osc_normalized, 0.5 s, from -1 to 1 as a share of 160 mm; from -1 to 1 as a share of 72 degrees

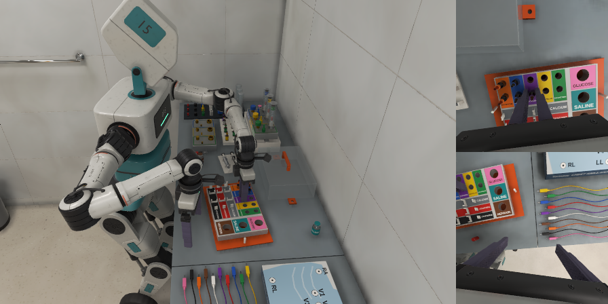R 340 -379 168, 0 0 -100, 0 -100 0, 128. L 478 -82 47, 0 1 -100, 34 -94 0, 18. Base. Camera 534 -1110 994, -10 81 -58, 99 13 2

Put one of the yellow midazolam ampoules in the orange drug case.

[0.000, 0.000, 0.000, 0.000, 0.000, 0.000, -1.00, -0.002, 0.002, 0.124, 0.000, 0.000, 0.000, 0.62, 0.000, 0.000, 0.000]
